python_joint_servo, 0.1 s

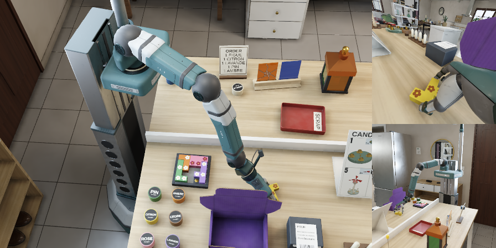R joints 19 90 73 -30 44, 671 -178 822, 40 30 -87, 61 -80 1, 48, tips 16 5 124, 15 92 125, 6 44 67. Torso joints 878. Base. Camera 648 -982 2373, -22 54 -81, 95 30 -6
arm.servo_j([0.338, 1.573, 1.281, -0.525, 0.759])
arm.gripper.move(0.048)
arm.move_thumb(0.016, 0.005, 0.124)
arm.move_index(0.015, 0.092, 0.125)
arm.move_middle(0.006, 0.044, 0.067)
torso.move(0.878)
base.move(0.000, 0.000, 0.000)

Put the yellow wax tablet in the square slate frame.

arm.servo_j([0.333, 1.549, 1.255, -0.400, 0.592])
arm.gripper.move(0.033)
arm.move_thumb(0.015, 0.020, 0.124)
arm.move_index(0.015, 0.078, 0.126)
arm.move_middle(0.006, 0.044, 0.065)
